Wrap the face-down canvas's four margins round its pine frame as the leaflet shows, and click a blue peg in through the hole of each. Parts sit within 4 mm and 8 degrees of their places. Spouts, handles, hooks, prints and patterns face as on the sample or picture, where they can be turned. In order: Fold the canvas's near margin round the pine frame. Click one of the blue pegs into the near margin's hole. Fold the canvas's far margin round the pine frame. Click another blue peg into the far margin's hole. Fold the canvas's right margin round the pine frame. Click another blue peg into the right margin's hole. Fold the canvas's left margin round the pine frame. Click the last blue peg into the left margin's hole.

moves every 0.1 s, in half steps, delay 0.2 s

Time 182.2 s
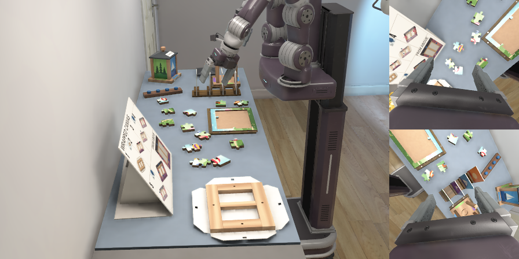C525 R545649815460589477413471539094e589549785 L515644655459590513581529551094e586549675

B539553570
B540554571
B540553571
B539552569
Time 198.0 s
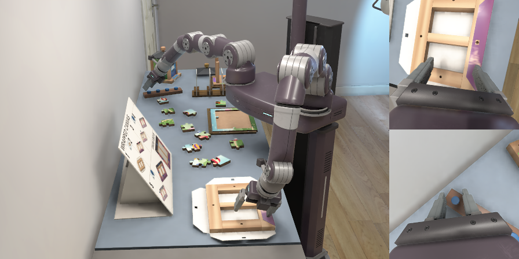C525 R433709824445576535553500585040e499631754 L538710545476586545597526502094e566599545

R500508498
hold
R502498498
R502498498500500500460
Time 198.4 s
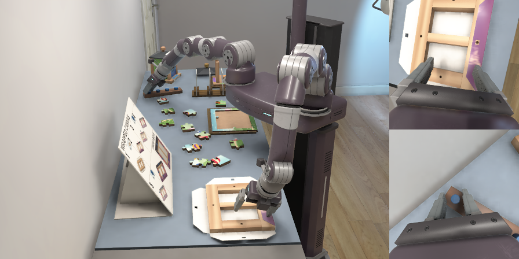C525 R433712824445576535553500585040e499635753 L538710545476586545597526502094e566599545

hold
R500498498
hold
hold
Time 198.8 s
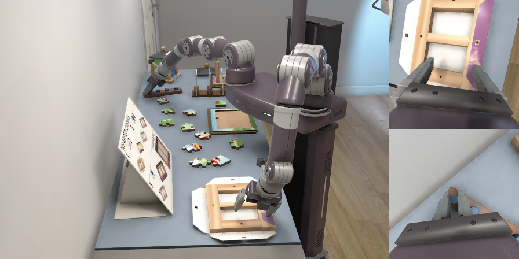C525 R433712824445576535553500585020e499635753 L538710545476586545597526503094e566599545

hold
R500480498
R501464494
R503458476500492500500
R508460457500484500500
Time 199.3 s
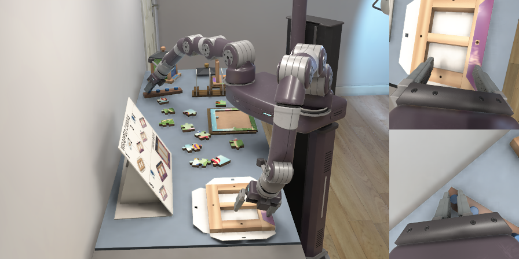C525 R433710824444576535553500585019e499634753 L538710545476586545597526502094e566599545

R512462437500478500500
R513468421500472500500
R517470405498468502500
R521472394498466502500
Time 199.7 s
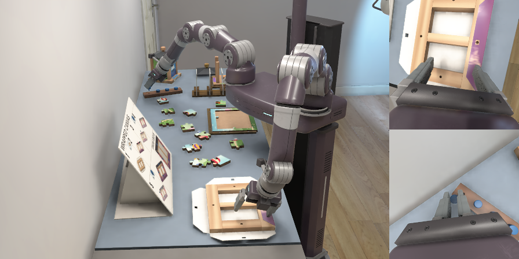C525 R435702814441575528542499591019e499618753 L538710545476586545597526503094e566599545

R523474388498464500500
R523478386498462500500
R524480384498462500500
R526482385498464500500
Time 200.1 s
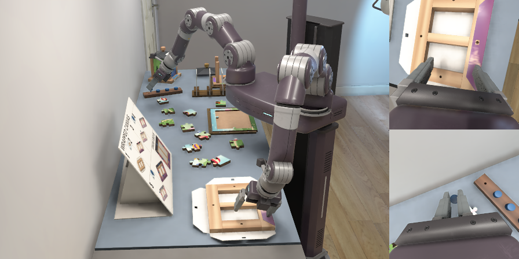C525 R439697792435575513519499598019e502603747 L538710545476586545597526503094e566599545

R526484385498464500500
R527486387498464500500
R529488388498466500500
R530490386498466500500
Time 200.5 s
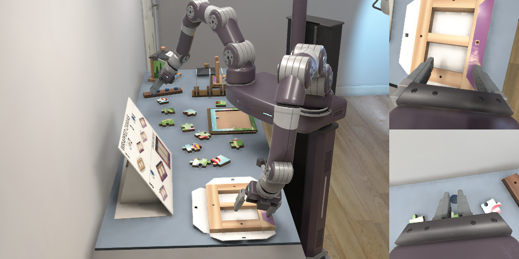C525 R445693768435576496493499600019e505593741 L538710545476586545597526503094e566599545

R530490386498466502500
R531492388498466502500
R533494388498468500500
R534494391498468500500
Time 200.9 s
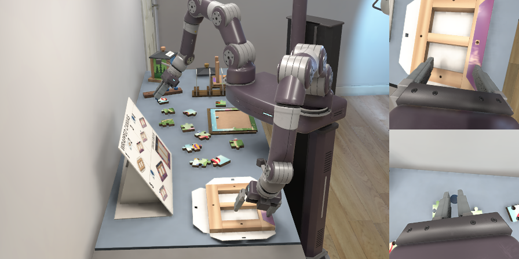C525 R452691744437575480469499595019e506586734 L538710545476586545597526503094e566599545

R535494389498468500500
R537496389498468500500
R536498391498470500500
R539498390498470500500
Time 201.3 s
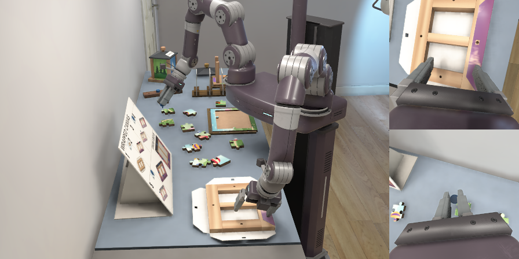C525 R459691721444576467448499586019e507582726 L538710545476586545597526503094e566599545

R538498392498470500500
R540500392498470500500e482492463 Le502506500
R542502393498472500500e482496459
R542502393498472500500e489498450
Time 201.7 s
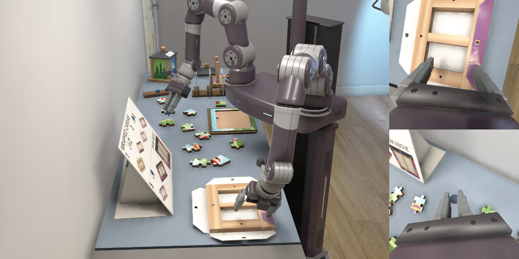C525 R467690697453576455431500572019e506579717 L538710545476586545597526503094e566599545

R542502395500474502500e488500444
R544500395500474502500e486502442
R546502395498474500500e490504436
R547504400498474500500e498506428 Le500502492
